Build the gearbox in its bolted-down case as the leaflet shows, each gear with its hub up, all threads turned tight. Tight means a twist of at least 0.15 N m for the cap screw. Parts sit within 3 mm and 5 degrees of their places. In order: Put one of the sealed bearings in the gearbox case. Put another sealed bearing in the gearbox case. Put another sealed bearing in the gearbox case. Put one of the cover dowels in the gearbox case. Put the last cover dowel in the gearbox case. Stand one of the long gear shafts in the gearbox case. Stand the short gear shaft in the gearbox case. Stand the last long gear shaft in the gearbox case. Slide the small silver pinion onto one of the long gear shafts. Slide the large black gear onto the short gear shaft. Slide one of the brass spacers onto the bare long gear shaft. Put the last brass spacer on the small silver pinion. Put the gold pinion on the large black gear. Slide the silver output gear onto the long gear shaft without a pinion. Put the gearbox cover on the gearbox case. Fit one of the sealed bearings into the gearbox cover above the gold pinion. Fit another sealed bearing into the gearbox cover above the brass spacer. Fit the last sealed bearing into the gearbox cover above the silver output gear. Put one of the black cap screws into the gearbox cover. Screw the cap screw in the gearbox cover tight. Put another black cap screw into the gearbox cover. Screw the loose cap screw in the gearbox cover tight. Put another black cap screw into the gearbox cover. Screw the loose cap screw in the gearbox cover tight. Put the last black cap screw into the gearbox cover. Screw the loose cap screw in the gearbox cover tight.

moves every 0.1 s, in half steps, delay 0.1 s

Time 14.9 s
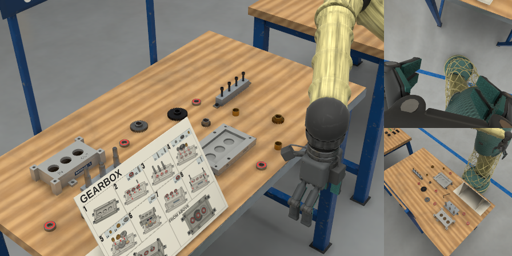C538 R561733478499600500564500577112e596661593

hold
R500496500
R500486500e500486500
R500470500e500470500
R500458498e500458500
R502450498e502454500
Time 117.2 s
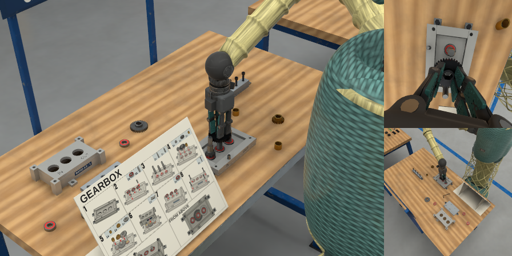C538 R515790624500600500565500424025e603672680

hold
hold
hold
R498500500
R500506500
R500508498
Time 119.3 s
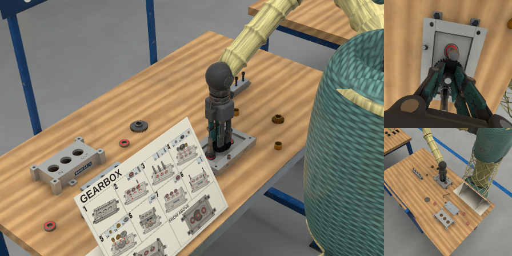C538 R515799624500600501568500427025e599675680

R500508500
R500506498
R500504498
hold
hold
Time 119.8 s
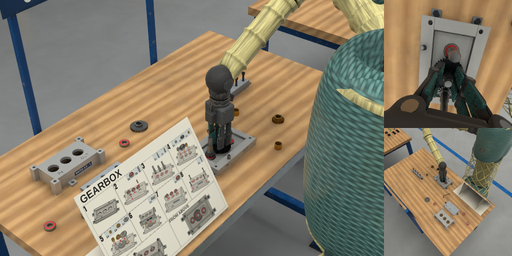C538 R515801624500600501568501427025e598677680

R500500498500500500510
R500500498500500500508
hold
hold
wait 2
R500474500
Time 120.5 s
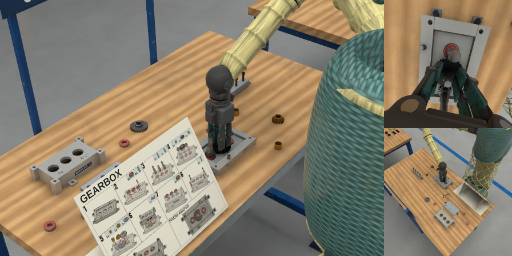C538 R515801624500600501568501427033e598677680

R502448500
R512424499
R526416499500500500515
R556432502e588482506
R586462508e608506506
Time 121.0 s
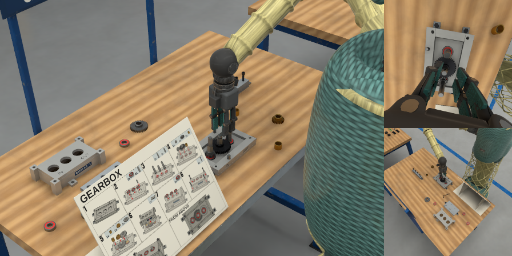C538 R522783624499600501568501427046e612670680

R602500510e616524507
R604530510
R600546507
R596548505
R592546507
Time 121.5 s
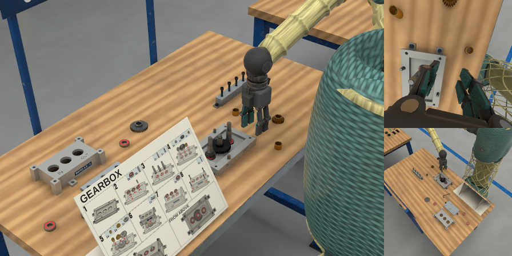C538 R546789627499600500568501427048e637677681

R582540505
R562530503
R540520503
R520510500
hold
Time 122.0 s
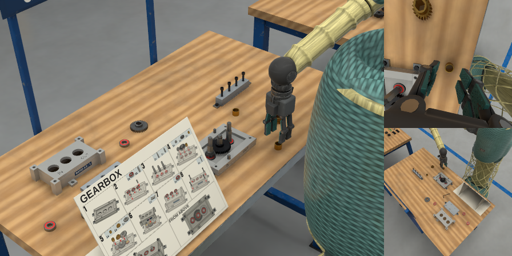C538 R563798629500600500568501427048e659688678

R500500498
hold
hold
hold
R500516500500500500487
R502532502
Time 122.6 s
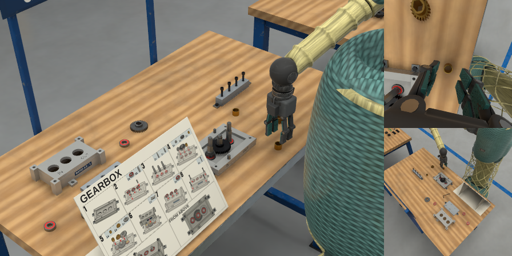C538 R564798629500600501568501427048e660688678

R502536500
R502532500e485508504
R500522500
R500514500
hold
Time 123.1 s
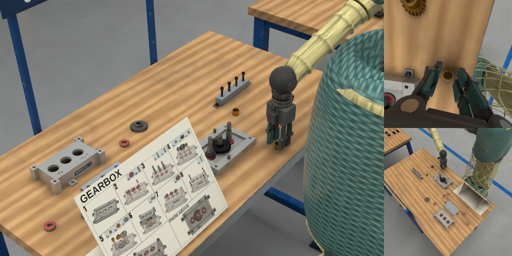C538 R564807629500600501568500427035e655689679

hold
R500498498500500500477
hold
hold
hold
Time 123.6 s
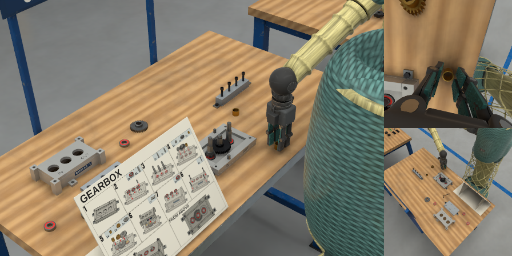C538 R564807629500600501568500427021e655689679

hold
hold
R492480499
R480458502500502500500
R459440503500504500500
R439432505500506500500
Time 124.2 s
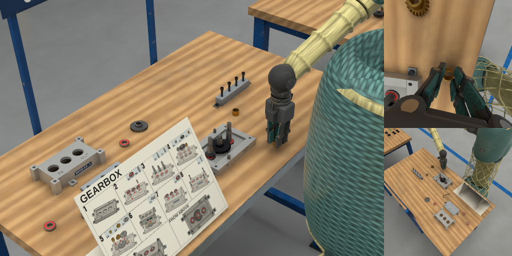C538 R562803629500600500568501426021e655688679

R425428507500506498500
R420426509500506498500
R418430511500508500500e437456505
R416438509500508502500e433460502
R414462510500506500500e421464503
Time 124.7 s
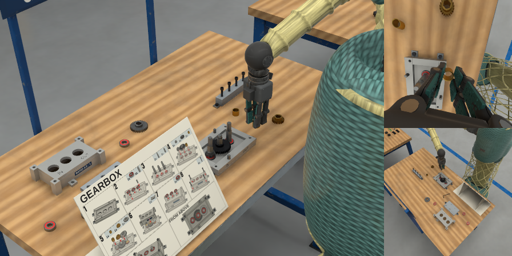C538 R541782632500600500562500422021e636674681

R416488511502506500500
R433506508
R455508505500502502500
R480506502
hold
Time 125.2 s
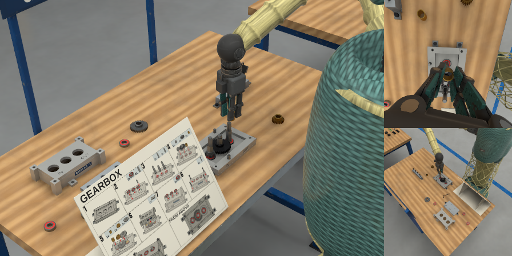C538 R524780634501600501559500419021e621670681

hold
hold
hold
hold
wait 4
R500512498
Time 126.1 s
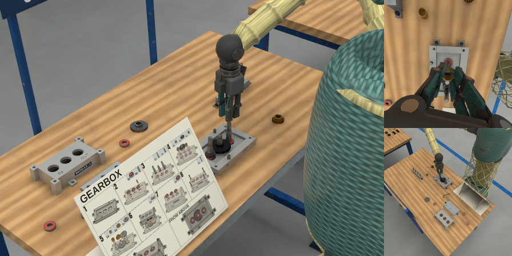C538 R523780634500600501559501419021e620670681

R500526498
R500532500
R500532500
R500528498
R500524498
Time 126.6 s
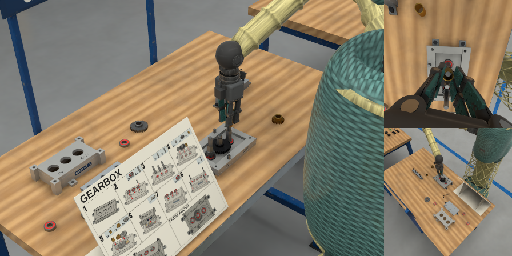C538 R523787634500600500559500419021e617672681

R500514498
hold
hold
hold
R500504500
R500508500
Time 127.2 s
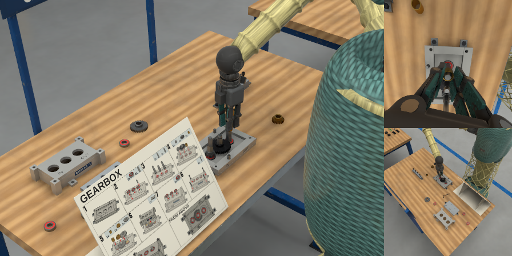C538 R523790634500600501559501419021e616673681

R500510498
R500508498
R500508500
R500510500
R500510498
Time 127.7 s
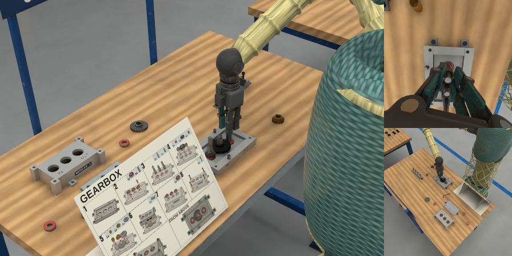C538 R523793634500600501559501419021e615674681

R500510498
R500510498
R500510500
R500508500
R498508500
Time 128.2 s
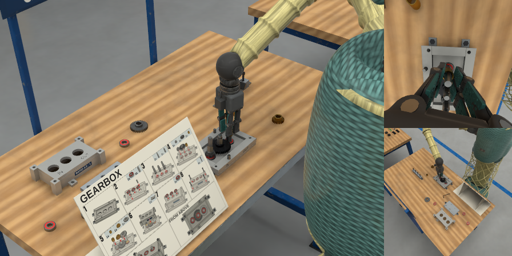C538 R523796634500600500559500419021e614675681

R498510498
R500510498
R500510500e502510502
R500508500
R500508498
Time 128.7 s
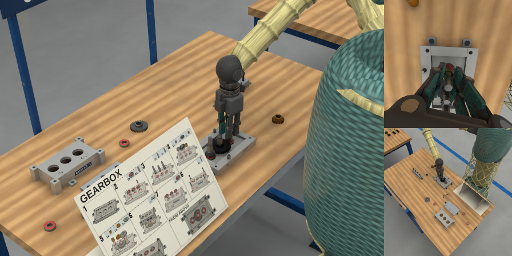C538 R523799634500600501559500419021e613676681

R500510498
R500510498
R500508500
R500504500
hold
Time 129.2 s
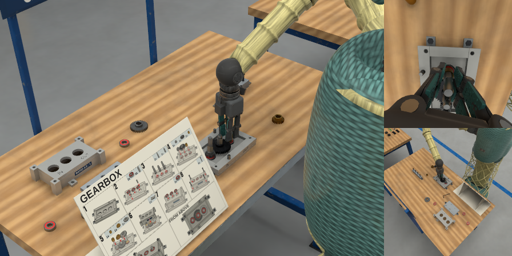C538 R523801634500600500559501419021e612678682

R500500498
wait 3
R498498498500500500510
R498498498500500500509
R500500500
hold
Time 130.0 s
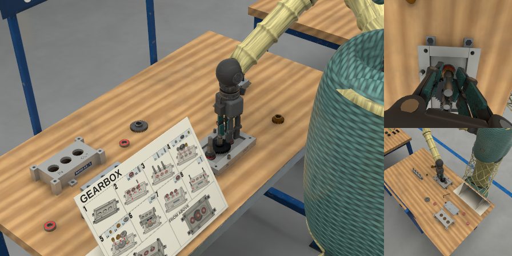C538 R523801634500600501559501419030e612678682

hold
hold
R504478500
R513462510500500500518
R537466532
R556482559
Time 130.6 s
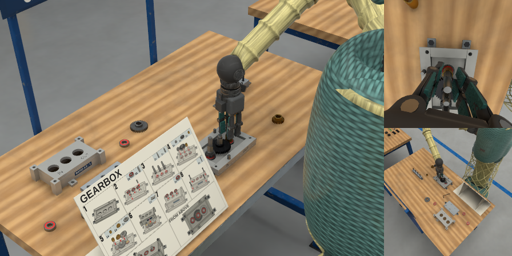C538 R525796636500600500559501420037e620676682

R549490582e597516499
R527492596
R494494602
R474496600
R479506592
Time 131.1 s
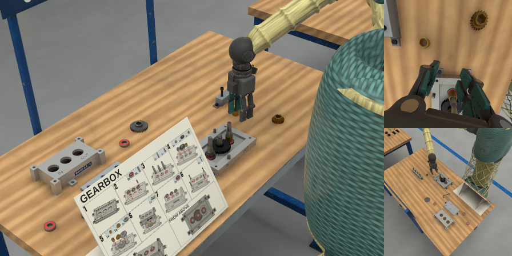C538 R533794657499600500559500419048e636678682

R497518582
R507520565
R507516545
R504508521
hold
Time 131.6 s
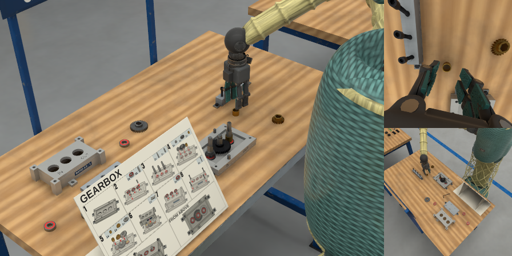C538 R532798677500600500559500419048e636680682

hold
hold
hold
hold
hold
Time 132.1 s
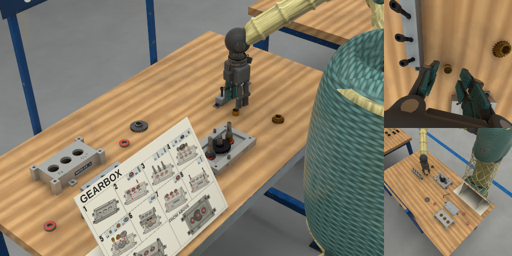C538 R532798678500600500559500419048e636680682

hold
hold
R498516500500500500487
R498532500
R500536498
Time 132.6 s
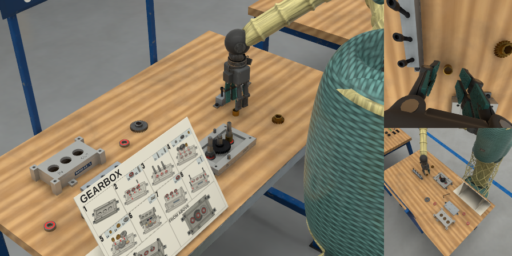C538 R532800678500600500559500419041e635680682

R500532498
R500522498
R500510498
R500504498
hold
